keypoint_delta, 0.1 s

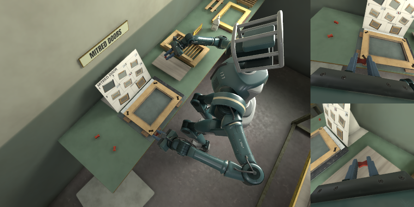R 98 1034 906, -75 60 -26, -33 0 94, 27. L 19 979 284, -61 61 50, 64 1 77, 27. Base. Camera 1131, 1 90 44, 100 -1 0

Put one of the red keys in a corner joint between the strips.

R500500500490500526508500475 L488482540501500496531500540 B500500500
